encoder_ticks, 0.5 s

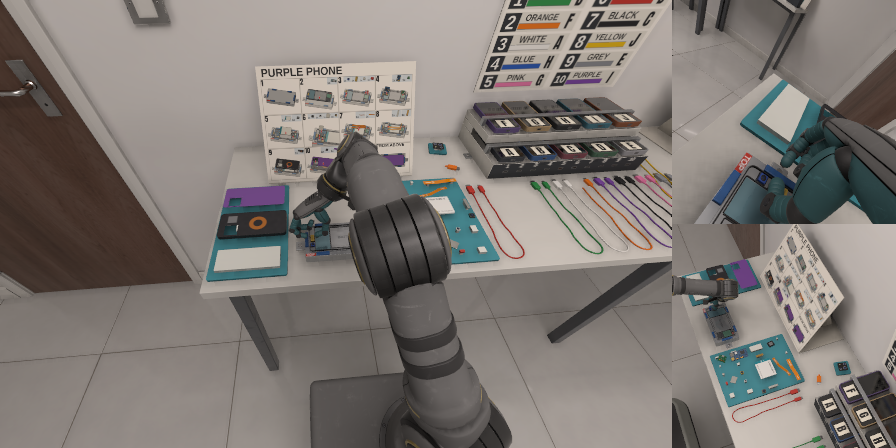R joints -36 30 -35 90 53 81 -96, 444 171 41, -22 -3 -97, 4 100 -4, 6, tips 15 26 91, 15 53 92, 5 36 62. Torso joints 386. Base. Head -5 48. Camera 18 152 556, 67 -6 -74, -9 -100 0
1643,2384,1653,3068,2651,2970,955,6,15,26,91,15,53,92,5,36,62,386,0,0,2048,1992,2594

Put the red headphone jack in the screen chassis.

1726,2336,1604,3119,2600,3033,845,11,14,23,91,14,56,92,5,36,62,386,0,0,2048,1990,2594
